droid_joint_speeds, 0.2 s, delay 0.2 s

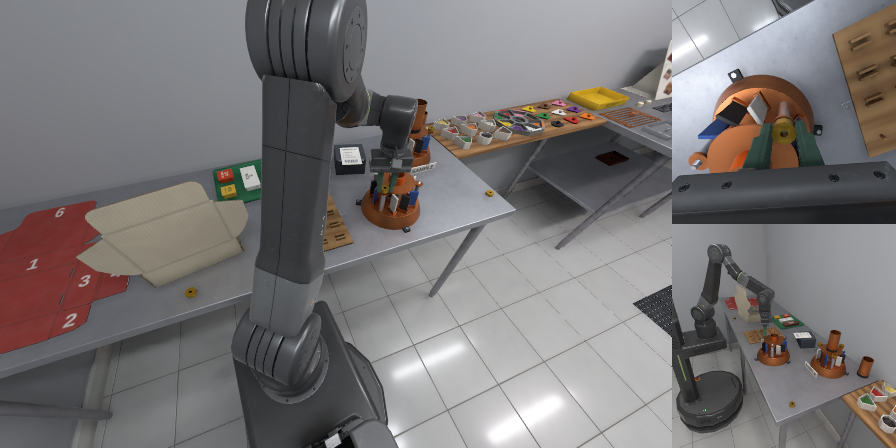R joints 48 33 82 0 65 158, 347 -416 142, 0 0 -100, 43 90 0, 26. Torso joints 418. Base. Head -26 49. Camera -99 -35 636, 58 -28 -76, -43 -90 0

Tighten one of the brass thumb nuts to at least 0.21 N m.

[0.00, 0.01, 0.00, 0.00, 0.00, -0.05, 0.63, 0.000, 0.000, 0.000, 0.00, 0.00, 0.00]
